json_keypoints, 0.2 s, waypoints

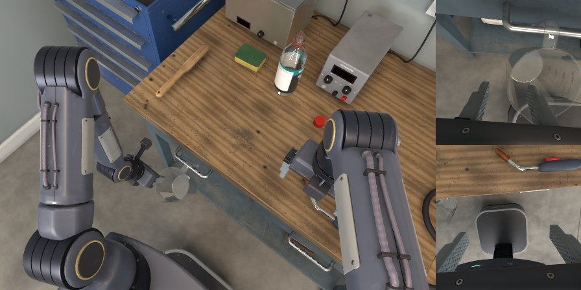R 436 -93 1102, 0 0 -100, 0 -100 0, 110. L 337 320 704, 37 -8 -93, -2 -100 7, 50. Camera 186 -63 1683, 33 26 -90, 62 -78 0
{"right": {"points": [436.3, -92.7, 1221.9, 436.0, -27.7, 1101.9, 436.0, -157.7, 1102.0]}, "left": {"points": [292.3, 329.0, 815.4, 336.1, 284.6, 707.0, 337.8, 354.5, 701.8]}}

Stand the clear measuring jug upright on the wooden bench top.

{"left": {"points": [304.3, 326.0, 783.9, 348.1, 281.8, 675.5, 349.8, 351.7, 670.3]}}
